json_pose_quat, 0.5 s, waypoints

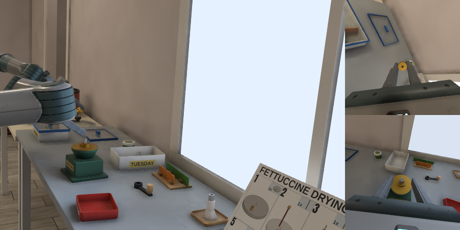R 595 54 175, 79 18 -59, 22 -98 0, 64. L 632 397 186, 75 21 -62, 66 -19 73, 29. Base. Camera 437 -1352 514, 34 92 -18, 94 -33 7
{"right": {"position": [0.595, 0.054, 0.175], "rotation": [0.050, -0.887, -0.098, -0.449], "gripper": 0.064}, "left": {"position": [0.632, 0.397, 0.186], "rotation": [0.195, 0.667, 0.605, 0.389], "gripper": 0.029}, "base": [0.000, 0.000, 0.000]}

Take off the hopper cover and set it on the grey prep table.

{"right": {"position": [0.620, 0.060, 0.130], "rotation": [0.051, -0.886, -0.099, -0.449]}, "left": {"gripper": 0.000}}
